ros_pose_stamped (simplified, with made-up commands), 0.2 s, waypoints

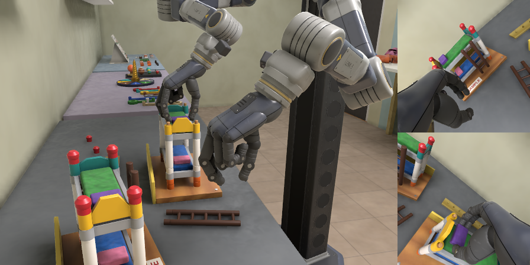R 474 138 195, 0 0 -100, 96 -27 0, 39, tips 15 19 124, 23 73 125, 7 73 126, -10 42 56, -22 42 51. L 523 462 184, 0 0 -100, -96 29 0, 25, tips 15 -27 124, 23 -67 126, 7 -67 125, -10 -40 66, -21 -39 59. Base. Camera 796 898 426, -42 -85 -32, -90 44 -1
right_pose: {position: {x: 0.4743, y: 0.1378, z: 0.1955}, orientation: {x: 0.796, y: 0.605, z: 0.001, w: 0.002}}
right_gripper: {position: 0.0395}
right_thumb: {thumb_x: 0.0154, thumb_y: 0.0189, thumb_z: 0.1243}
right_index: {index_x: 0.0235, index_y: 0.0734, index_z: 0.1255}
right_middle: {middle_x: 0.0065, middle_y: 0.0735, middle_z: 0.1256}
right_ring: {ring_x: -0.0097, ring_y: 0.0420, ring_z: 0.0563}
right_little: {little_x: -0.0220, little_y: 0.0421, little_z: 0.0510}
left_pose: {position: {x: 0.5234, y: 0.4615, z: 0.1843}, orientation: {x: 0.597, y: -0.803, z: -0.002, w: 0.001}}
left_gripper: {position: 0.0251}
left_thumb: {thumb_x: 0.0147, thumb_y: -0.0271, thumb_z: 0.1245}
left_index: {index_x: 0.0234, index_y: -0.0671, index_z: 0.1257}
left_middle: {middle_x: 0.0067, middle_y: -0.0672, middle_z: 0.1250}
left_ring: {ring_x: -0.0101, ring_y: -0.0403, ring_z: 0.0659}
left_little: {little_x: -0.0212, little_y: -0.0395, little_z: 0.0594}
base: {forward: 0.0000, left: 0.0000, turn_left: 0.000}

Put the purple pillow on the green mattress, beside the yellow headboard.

right_pose: {position: {x: 0.4728, y: 0.1369, z: 0.1937}, orientation: {x: 0.799, y: 0.601, z: -0.002, w: 0.006}}
right_gripper: {position: 0.0249}
right_thumb: {thumb_x: 0.0161, thumb_y: 0.0303, thumb_z: 0.1221}
right_index: {index_x: 0.0228, index_y: 0.0670, index_z: 0.1245}
right_middle: {middle_x: 0.0064, middle_y: 0.0680, middle_z: 0.1242}
right_ring: {ring_x: -0.0098, ring_y: 0.0422, ring_z: 0.0562}
right_little: {little_x: -0.0217, little_y: 0.0421, little_z: 0.0509}
left_pose: {position: {x: 0.5235, y: 0.4613, z: 0.1844}, orientation: {x: 0.597, y: -0.803, z: -0.002, w: 0.001}}
left_gripper: {position: 0.0253}
left_thumb: {thumb_x: 0.0148, thumb_y: -0.0266, thumb_z: 0.1245}
left_index: {index_x: 0.0239, index_y: -0.0676, index_z: 0.1258}
left_ring: {ring_x: -0.0101, ring_y: -0.0403, ring_z: 0.0657}
left_little: {little_x: -0.0209, little_y: -0.0395, little_z: 0.0594}
